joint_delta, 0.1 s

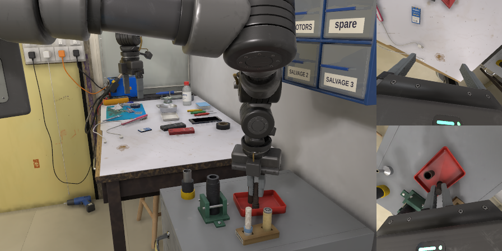R joints 83 29 -115 79 -49 -4 106, 604 -239 62, 17 12 -98, 57 -82 0, 13. L joints 107 41 -118 96 -72 11 144, 541 344 238, 0 0 -100, 0 -100 0, 110. Torso joints 749. Base. Camera 72 -749 460, 52 80 -29, 83 -55 -3

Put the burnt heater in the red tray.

R495498500495504499497497
